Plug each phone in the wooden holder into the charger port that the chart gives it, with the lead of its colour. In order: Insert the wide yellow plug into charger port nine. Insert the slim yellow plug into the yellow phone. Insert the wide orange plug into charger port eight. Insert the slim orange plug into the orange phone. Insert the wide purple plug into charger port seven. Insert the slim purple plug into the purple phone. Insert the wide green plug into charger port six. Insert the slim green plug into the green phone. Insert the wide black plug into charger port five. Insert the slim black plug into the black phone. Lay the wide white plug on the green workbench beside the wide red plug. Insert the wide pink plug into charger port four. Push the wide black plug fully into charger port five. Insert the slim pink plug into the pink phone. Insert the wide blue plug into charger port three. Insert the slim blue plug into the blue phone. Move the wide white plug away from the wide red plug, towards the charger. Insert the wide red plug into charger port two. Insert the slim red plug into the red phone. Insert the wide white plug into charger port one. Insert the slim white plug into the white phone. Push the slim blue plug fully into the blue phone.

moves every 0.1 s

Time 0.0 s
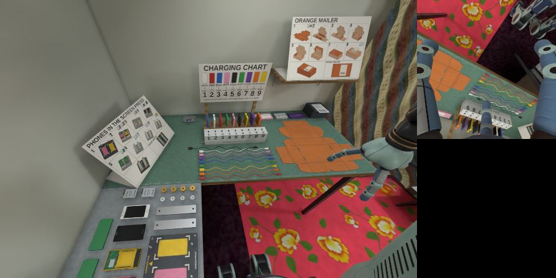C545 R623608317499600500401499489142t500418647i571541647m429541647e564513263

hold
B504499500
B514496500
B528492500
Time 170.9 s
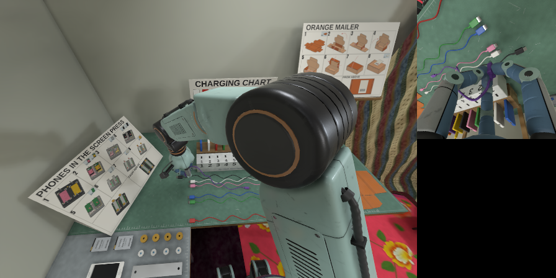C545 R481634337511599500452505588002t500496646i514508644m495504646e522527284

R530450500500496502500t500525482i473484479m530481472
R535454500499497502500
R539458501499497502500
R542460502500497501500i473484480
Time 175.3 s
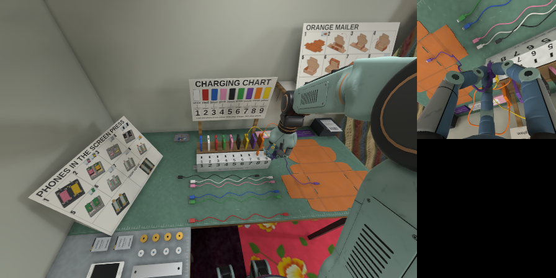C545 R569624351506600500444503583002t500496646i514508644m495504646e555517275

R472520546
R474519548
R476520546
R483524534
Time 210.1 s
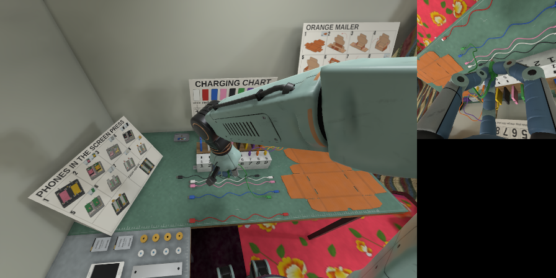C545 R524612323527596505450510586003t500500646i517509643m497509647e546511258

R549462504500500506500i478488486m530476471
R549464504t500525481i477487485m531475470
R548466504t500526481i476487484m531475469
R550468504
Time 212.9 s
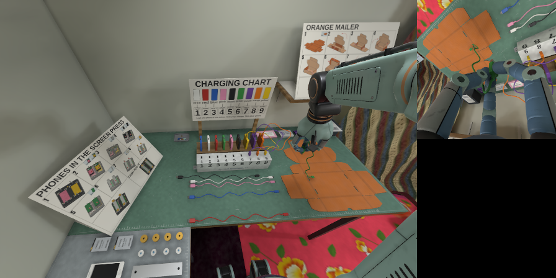C545 R591602341525597505449509586004t500501646i517509643m497510647e553511260

R453532501
R454535505
R456535509
R459533519
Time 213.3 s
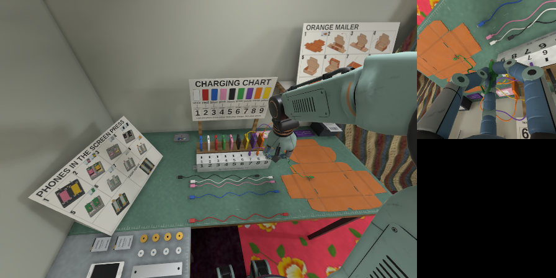C545 R571617343525597504449509586004t500501646i517509643m497510647e552513265

R463528530
R467523539
R471519544
R472518547
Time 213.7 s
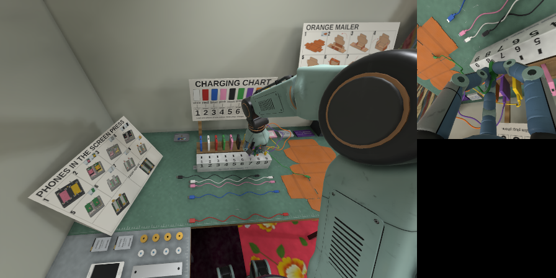C545 R554629361525597504449510586004t500501646i517509643m497510647e548521283

R474518545
R481523533
R489527519
R496524509
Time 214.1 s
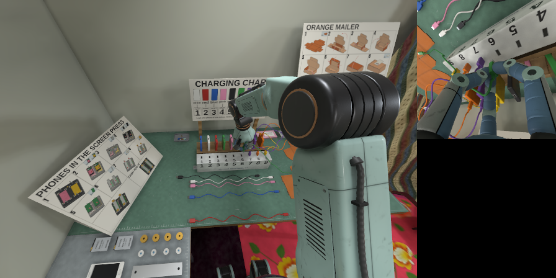C545 R547639373525597504449510586004t500501646i517509643m497510647e543531297

R499518503
R501509501
R501503500
hold
R500500500
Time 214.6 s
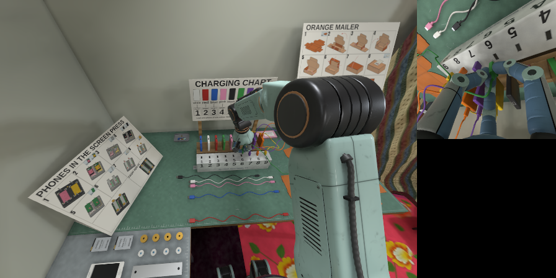C545 R547643374525597504449509586004t500501646i517509643m497510647e543534300

R500501500500500501500
R501503500501504504500
R502505500501507507500
R502506499501508509500
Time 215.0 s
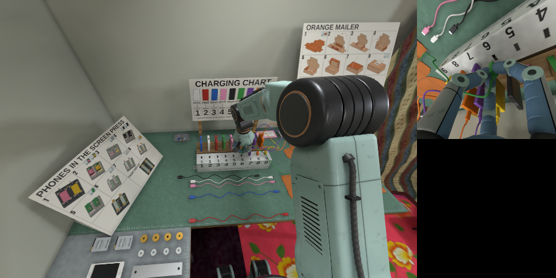C545 R547643374521598505452506588004t500501646i517509643m497510647e545534300

R502506499501508509500
R501505499501505506500
R500505500501502502500
R500504500
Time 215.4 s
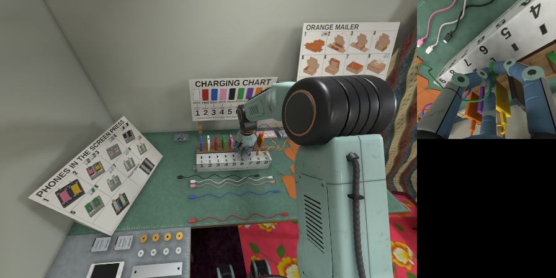C545 R547646373511599505460500592004t500501646i517509643m497510647e546534300

R500504500
R500503500
R500503500t500523483i478489486m529475472
Rt500524482i477488485m530475470
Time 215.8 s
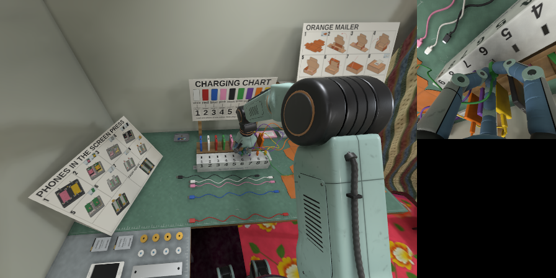C545 R547647373511599505460500592004t500501646i517509643m497510647e546534301

Rt500525481i476487484m531474469
hold
hold
R500503500499495500500
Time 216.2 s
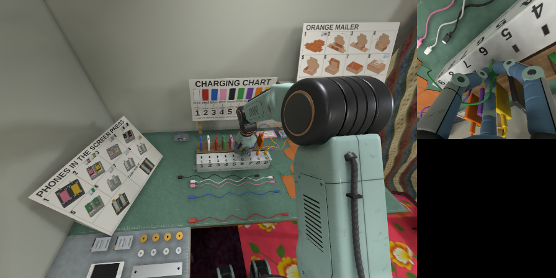C545 R547647373511599505459500591004t500501646i517509643m497510647e546534301

R500504501499491500500
R500505501500491500500
R500505500500493500500
R500505499500503500500
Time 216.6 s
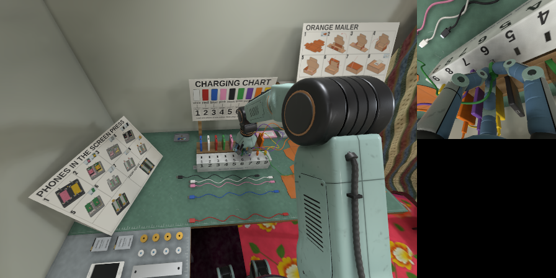C545 R547648374510599506450500587004t500501646i517509643m497510647e547534301

R499506499499513500500
R499506498499517500500
R499506498499516500500
R499507499500506499500
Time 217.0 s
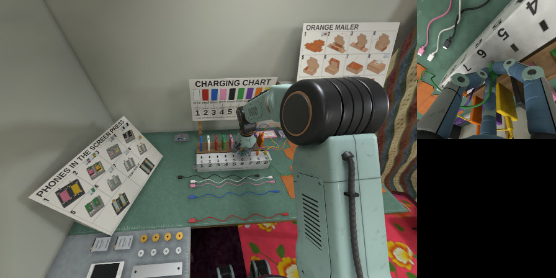C545 R547648373511599504470500595004t500501646i517508643m497510647e546535301

R500508500500495499500
R501508501499486500500
R501509501499482500500
R500507499502493500500
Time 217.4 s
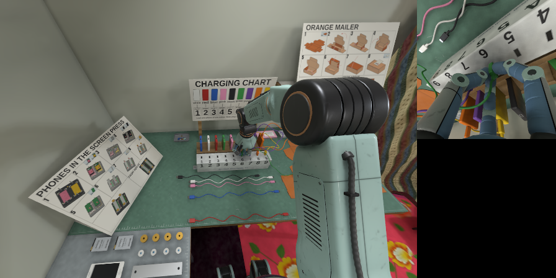C545 R547650374510599506454499589004t500501646i517509642m497510647e546535301

R499506498504507499500
R499506498500511497500
R498505500496510496500
R499506501494502499500
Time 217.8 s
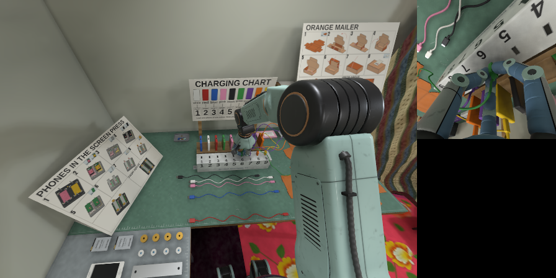C545 R547650374514599504466501594004t500501646i517508642m497510647e545535302

R501506501494494503500
R502507500498492505500
R502507499502495504500
R501506499502499500500
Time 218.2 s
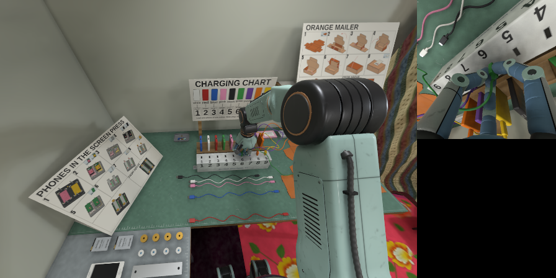C545 R547650374508600504459500591004t500501645i517508642m497510647e547535302

R499506499501502497500
R499506499500502497500
hold
hold
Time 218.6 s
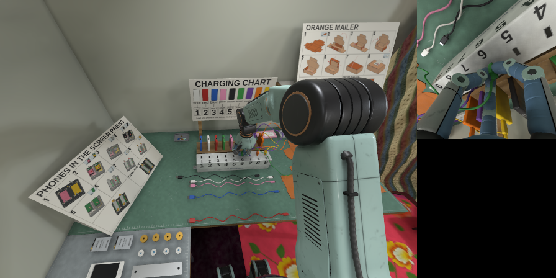C545 R547650374511599505460499592004t500501646i517508642m497510647e546535302

R500507499499497499500
R500507500499495499500
R500508499499501500500
R500508499499506500500
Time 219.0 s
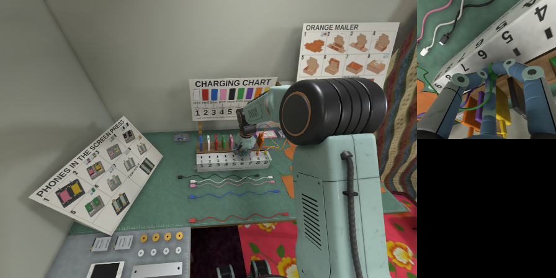C545 R547650374511599505460499592004t500501645i517508642m497510647e546535302

hold
R500508499499499499500
hold
hold
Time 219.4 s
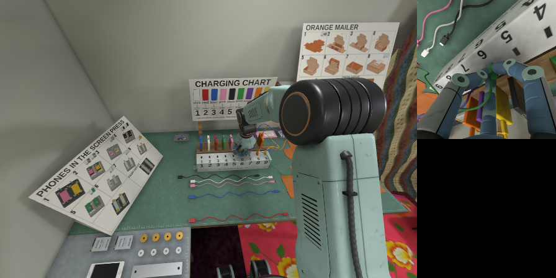C545 R547650374511599505461500592004t500501645i517508642m497510647e546535302

R500506499t500524482i477488486m531475469
R500503499t500513488i482492491m522480479
R500502499t500491499i494498500m501492494
R500502499t500480501i503503504m485502499
Rt500478502i504505504m484506500
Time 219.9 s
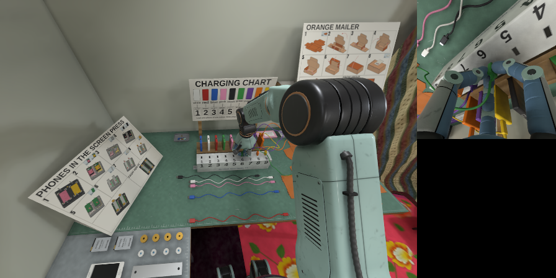C545 R547650373511599504461500592007t500493645i518508644m494507645e546535302

R501500499t500481502i505505504m485506502
R501498500t500491501i503503502
R500495500t500497500i501501500
R500491500
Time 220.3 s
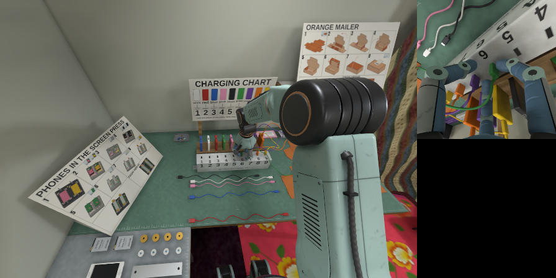C545 R547649373511599504461501592033t500475647i522513647m480512646e546535301

R499485500
R497480500
R495479500
R496486500
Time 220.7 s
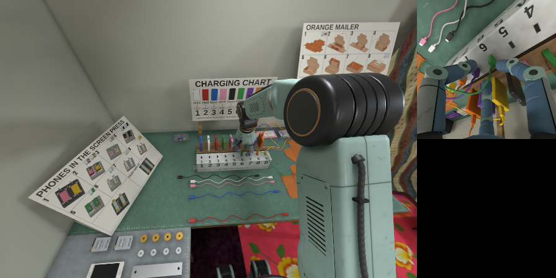C545 R546641373512599504461500592033t500475647i521513647m479512647e546532298

hold
R500500500
hold
R499498500
R493488500500501500500
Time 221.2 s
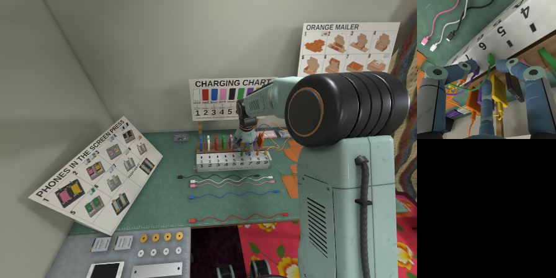C545 R546640373512599504461501592033t500475647i521513647m479513647e546531297

R486475498501506500500
R483462490503523502500
R486457479504540503500
R501471463504548503500
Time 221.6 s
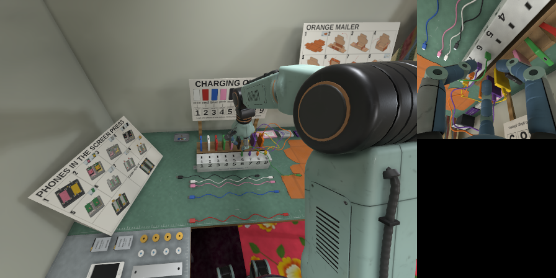C545 R539625369511599505493496600033t500475647i521513647m479512647e545525289

R518489452504550503500
R532500453503549504500
R541507460503549504500
R549513478503549503500
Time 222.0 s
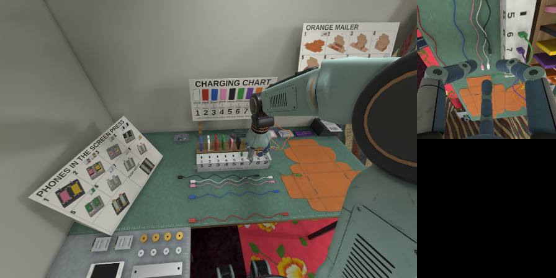C545 R549623351509600504556492583033t500475647i521513647m479512647e550516273

R554518495503549502500
R557521505502550502500
R557521508502550502500
R557521509503549501500
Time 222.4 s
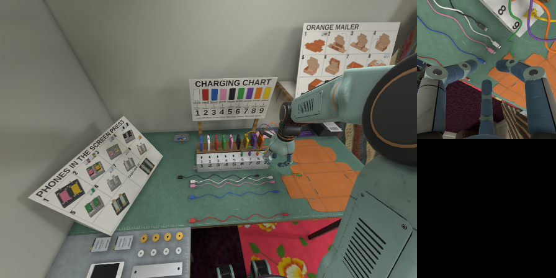C545 R576632349506600501599494511033t500475647i521513647m479512647e557519279

R557521510503548500500
R558521510503550500500
R558523510503550501500
R553527509502549501500
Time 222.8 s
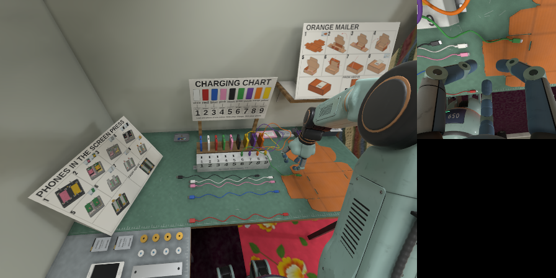C545 R597640352505600500585496448033t500475647i521513647m479512647e568526290

R547533508502546500500
R529538506501529499500
R512538503501510499500
R502531501
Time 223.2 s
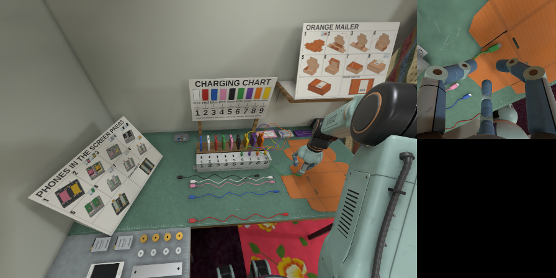C545 R614656355504600499546497411033t500475647i521513647m479512647e577537299

R500522500
R500511501
hold
hold
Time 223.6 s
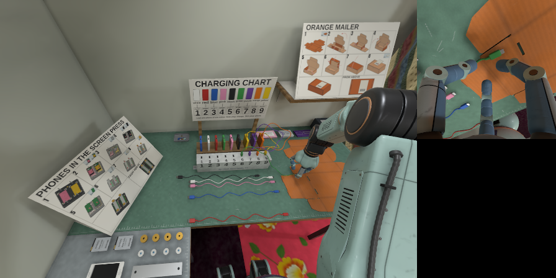C545 R614662355505600500547497412033t500475647i521513647m479512647e578540301

hold
Rt500504501i504502500m503498501
hold
Rt500504501i504502500
Rt500506499i504502500m504497500
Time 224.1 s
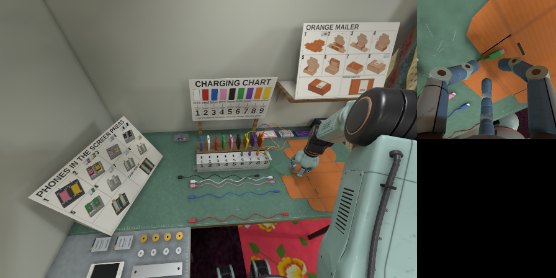C545 R614662355505600500547498412031t500479648i525514647m482511648e578539301

Ri505503500m504497499
Rt500504499m504497499
hold
hold
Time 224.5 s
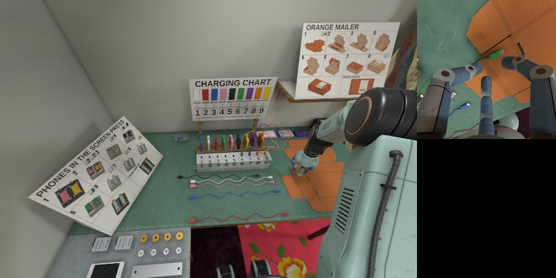C545 R614662355505600500547498412028t500484646i530517647m486508647e578539301

hold
R500506501500503500500
R500512503500505501500
R500514503500504501500
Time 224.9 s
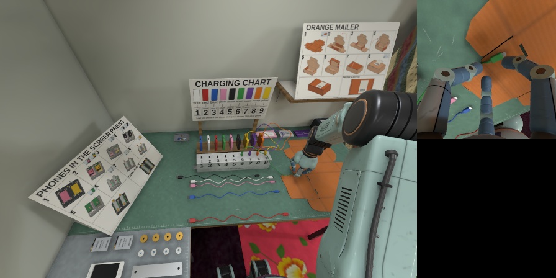C545 R614666356504600500543498410028t500484646i530517647m486508647e579541303

R500514501500502500500
R500511500
R500508500
R501504500
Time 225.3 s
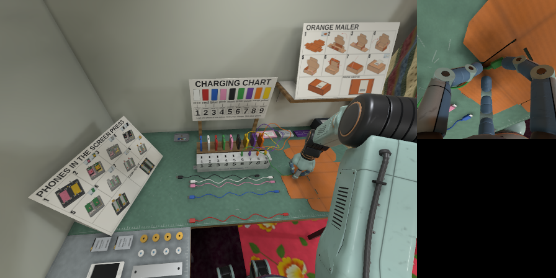C545 R614669356505600500542498409027t500484646i529517646m486508647e580544305

R502503500
R502503500i500500501
R502502500i501500501
Ri501500501
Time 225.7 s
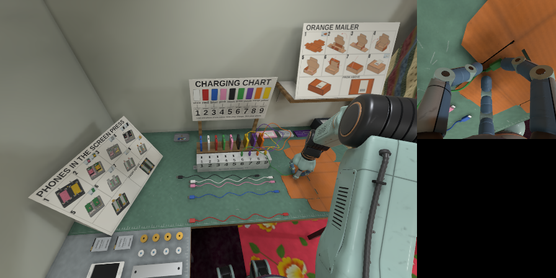C545 R615669356505600500542498409026t500484646i527517646m486508647e580544305

R501502500
hold
hold
Rt500501500m501500500
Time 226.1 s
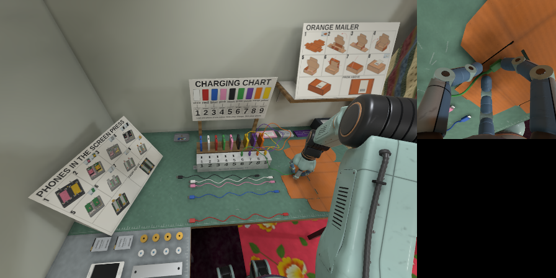C545 R615670356505600500542498409026t500484646i527517646m486508647e581544305

R501502499t500505500i498498501m504498500
R502502499
R503502500t500505500i498498501m505497500
R503502500t500505500i497498501m505497500
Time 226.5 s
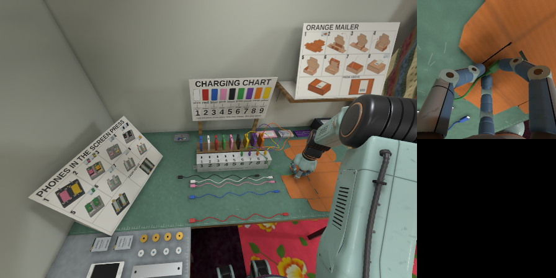C545 R616670356505600500542498409017t500489647i525515646m491505647e581544305

R503502500t500505500m505497500
R503502499t500505500i498498501m505497500
R503501499i497498500m501500499
R503500499t500501499i497498501
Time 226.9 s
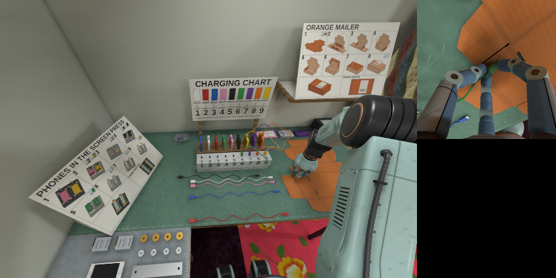C545 R617669356505600500542498409013t500492648i523514646m492505648e582545305

R502499500i497497500
R502496500i496497500
R501493500t500505498i498498499m504497498
R500489500t500509496i493495496m509494495
